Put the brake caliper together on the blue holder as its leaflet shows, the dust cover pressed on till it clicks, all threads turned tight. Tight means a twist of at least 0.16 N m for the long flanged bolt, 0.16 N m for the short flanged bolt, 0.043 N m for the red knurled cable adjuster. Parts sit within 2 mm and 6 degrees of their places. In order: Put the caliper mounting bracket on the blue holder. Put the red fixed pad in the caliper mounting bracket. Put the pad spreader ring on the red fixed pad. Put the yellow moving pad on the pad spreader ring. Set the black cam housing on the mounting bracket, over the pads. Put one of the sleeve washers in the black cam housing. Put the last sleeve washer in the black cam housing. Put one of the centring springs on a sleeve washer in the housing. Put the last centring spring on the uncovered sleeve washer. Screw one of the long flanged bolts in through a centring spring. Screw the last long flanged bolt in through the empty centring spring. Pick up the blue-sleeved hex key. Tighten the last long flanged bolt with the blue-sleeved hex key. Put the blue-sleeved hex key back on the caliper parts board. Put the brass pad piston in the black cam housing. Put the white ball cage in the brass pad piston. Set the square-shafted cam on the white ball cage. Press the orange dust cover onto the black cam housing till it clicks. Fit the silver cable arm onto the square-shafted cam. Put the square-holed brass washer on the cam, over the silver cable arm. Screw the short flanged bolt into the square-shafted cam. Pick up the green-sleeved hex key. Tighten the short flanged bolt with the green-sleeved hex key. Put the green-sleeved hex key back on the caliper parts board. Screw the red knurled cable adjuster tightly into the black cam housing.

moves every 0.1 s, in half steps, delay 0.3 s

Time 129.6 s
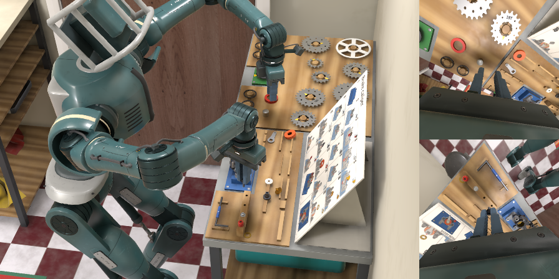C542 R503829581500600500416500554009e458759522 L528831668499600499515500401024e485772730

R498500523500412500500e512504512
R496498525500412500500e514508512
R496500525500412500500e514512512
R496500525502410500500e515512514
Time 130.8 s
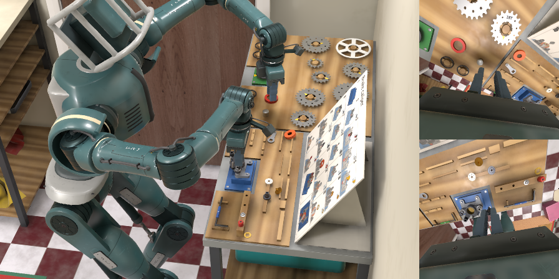C542 R500828597499600500489500401009e467766529 L528831668499600499515500401024e485772730

R496506525502414500500e511506514
R497518519502432500500
R500530512500454500500
R499522506500476500500
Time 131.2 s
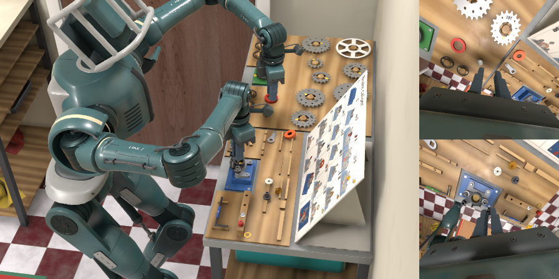C542 R499828602500600499554499416009e470768533 L528831668499600499515499401024e485772730

hold
hold
hold
R500504500
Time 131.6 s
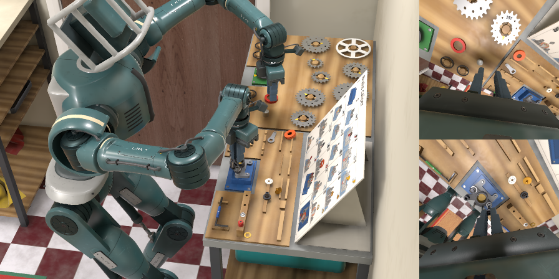C542 R499832605500600500577500436009e472772535 L528831668499600499515500401024e485772730

R500508500
R500510500
R500508500
R500506502
R500504502
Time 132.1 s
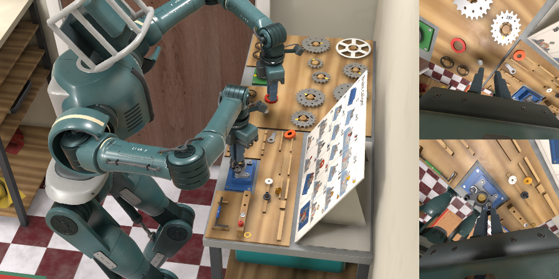C542 R499833604500600500577500436009e472772535 L528831668499600499515499401024e485772730

R500504500
R500506500
hold
hold
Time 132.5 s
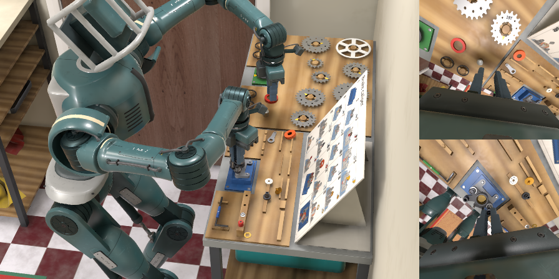C542 R499835605500600500577500436009e472773535 L528831668499600499515499401024e485772730

hold
R500504500
R500510500
R500514500
R500514500
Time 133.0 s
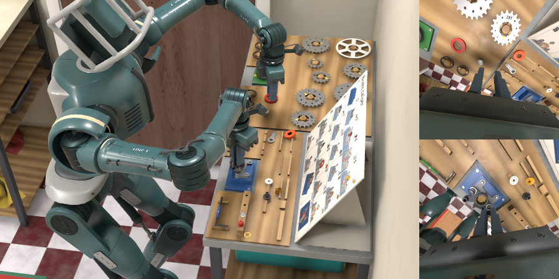C542 R499835605500600500577500436009e472773535 L528831668499600499515499401024e485772730

R500512500
R500510500500506500500
R500506500500544500500
R500506500500586500500
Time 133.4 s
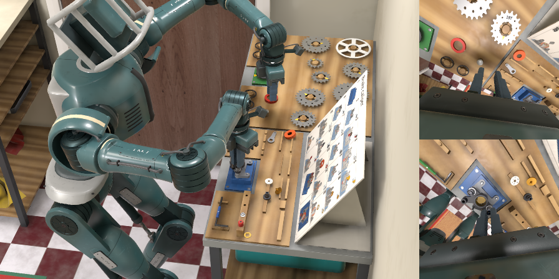C542 R499838605500600500577500436009e472775535 L528831668499600499515500401024e485772730

R500504500500604500500e498486502
R500504502500610500500
R500504502498610500500
R500504502500608500500
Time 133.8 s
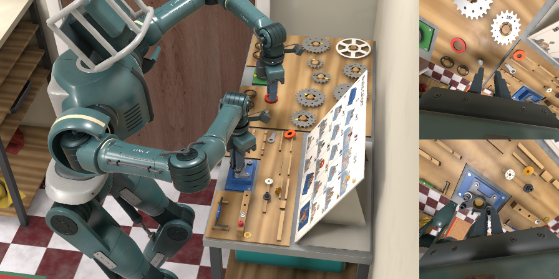C542 R499839605500600500552500415009e472775535 L528831668499600499515499401024e485772730

R500504502500608500500
R500504502500608500500e499486504
R500504502500608500500
R500504502500608500500
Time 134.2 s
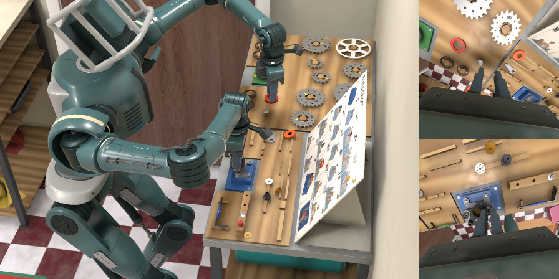C542 R499839605500600500473500404009e472772535 L528831668499600499515500401024e485772730

R500504502500608500500
R500504502500608500500e499484506
R502504502500608500500
R502504502500608500500
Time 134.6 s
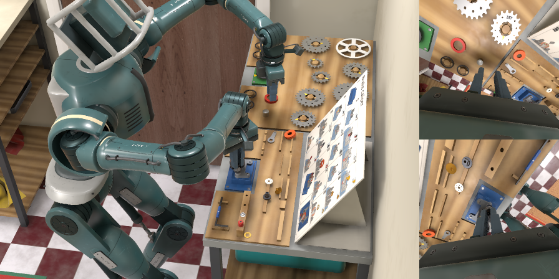C542 R499839605500600500411500454009e472769536 L528831668499600499515500401024e485772730

R502504502500610498500
R500504502500610498500e497480509
R502504502500608500500
R502504502500608500500
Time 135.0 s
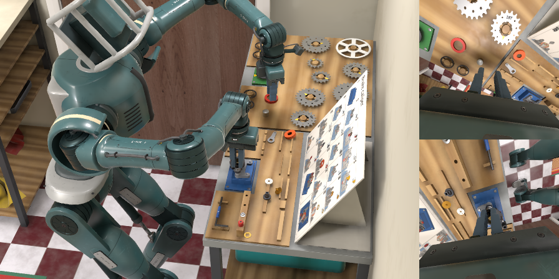C542 R499839605500600500406500533009e472766537 L528831668499600499515500401024e485772730

R502504502500610498500e498482511
R502504502500610498500
R502504502500608500500e496476513
R502504502502608500500
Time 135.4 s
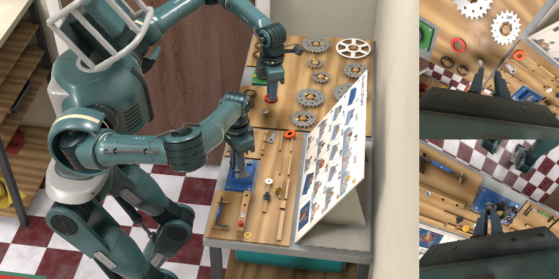C542 R499839604500600499460501592009e471762539 L528831668499600499515500401024e485772730

R502502502500608498500
R502502502500608500500
R502502502502610500500
R502502502500602500500
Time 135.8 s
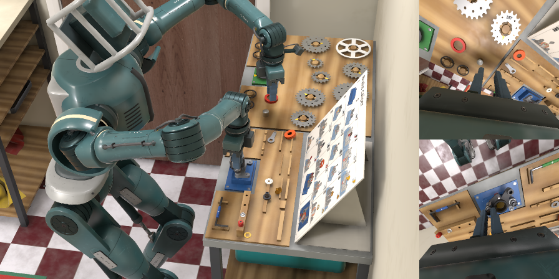C542 R499839604500600499540500592009e470757541 L528831668499600499515499401024e485772730

R502500502500562500500
R502498502500522498500
hold
hold
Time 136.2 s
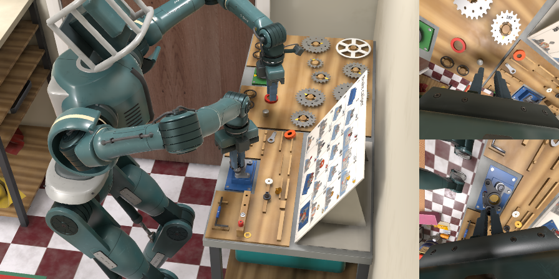C542 R499839604500600499593501536009e469753544 L528831668499600499515500401024e485772730

R502500502502500500510
R502500502502500500506
hold
hold
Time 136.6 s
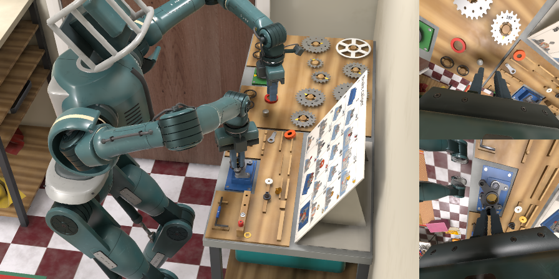C542 R499839604500600499596500527009e469752544 L528831668499600499515500401024e485772730

R498498500
R498494498
R498492498500492500500
R500494498500452500500
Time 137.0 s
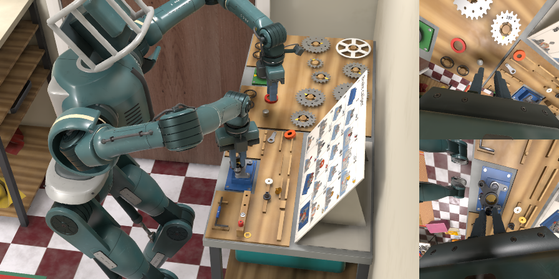C542 R499839605500600499596500527015e469752544 L528831668499600499515499401024e485772730

R500498498500410500500e502514489
R500500500500390500500
R500500500500386500500
R500500500500386500500
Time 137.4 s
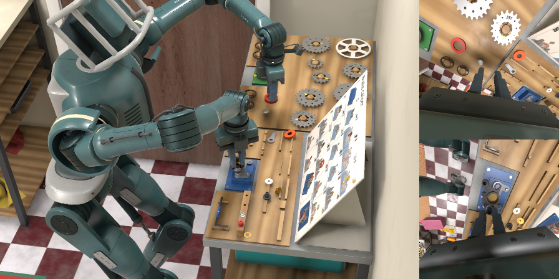C542 R499838604500600499591500541015e468753543 L528831668499600499515499401024e485772730

R500502500500386500500
R500502500500386500500
R500500500500386500500e502516489
R500500500500386500500
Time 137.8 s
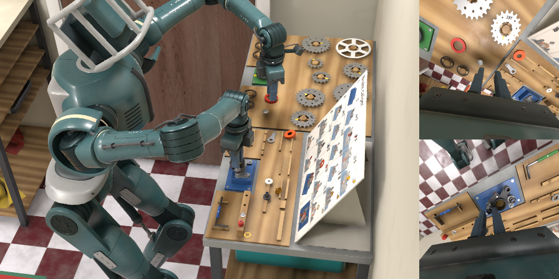C542 R499838604500600499529500596015e470758540 L528831668499600499515499401024e485772730

R500502500500386500500
R500500500500386500500
R500500500500386500500
R500500500500386500500e501512494
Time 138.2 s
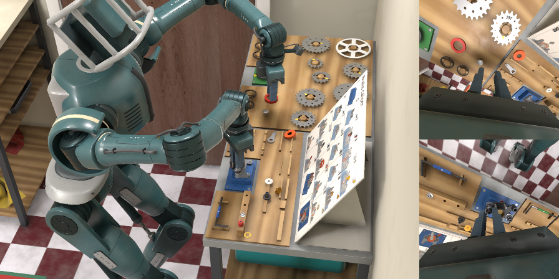C542 R499838604500600499445501584015e471762538 L528831668499600499515499401024e485772730

R500500500500388500500
R500500500500386500500
R500502500500386502500
R500502500500386502500e502512498
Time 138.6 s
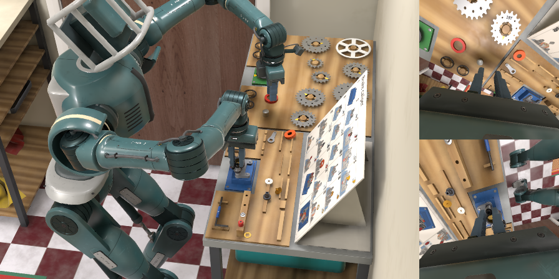C542 R499838604501600500401501511015e471767536 L528831668499600499515499401024e485772730

R500500500500386500500
R500500500500386500500
R500502500500394500500
R500504500500434500500
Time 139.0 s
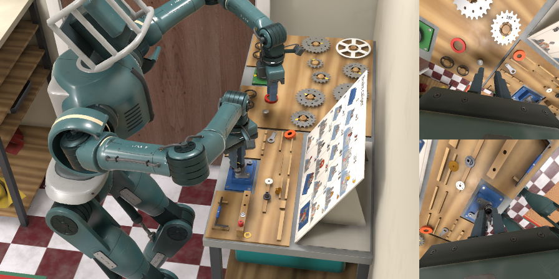C542 R499838604500600500427500432015e472770535 L528831668499600499515500401024e485772730

R498506498
R500504500500496500500
R500502500
hold
